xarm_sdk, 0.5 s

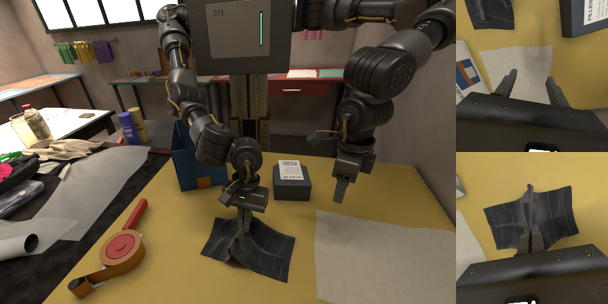R 591 68 881, 21 -4 -98, -17 -99 0, 3. L 515 309 971, -1 0 -100, -91 41 1, 60. Base. Camera 957 141 1366, -81 -22 -54, -20 98 -8
right.set_servo_cartesian([590.8, 68.4, 880.8, 179.9, -12.2, -9.6])
right.set_gripper_position(25)
left.set_servo_cartesian([515.3, 309.0, 971.3, 179.5, -0.3, -114.3])
left.set_gripper_position(463)
base.move(0.0, 0.0, 0.0)

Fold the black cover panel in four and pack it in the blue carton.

right.set_servo_cartesian([589.8, 68.9, 907.3, 179.8, -11.8, -9.5])
right.set_gripper_position(7)
left.set_servo_cartesian([515.3, 309.0, 971.2, 179.5, -0.3, -114.3])
